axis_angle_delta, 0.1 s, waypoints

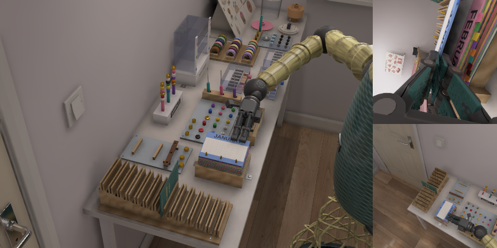R 502 -62 116, 10 97 -21, -3 -21 -98, 2. Base. Camera 425 1061 1091, 17 -75 -64, -97 -23 1

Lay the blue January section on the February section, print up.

position: 0.0 0.0 -0.2; rotation: -0.59 -0.42 0.69 0.7; gripper: 0.0
base: 0.1 0.0 0.0
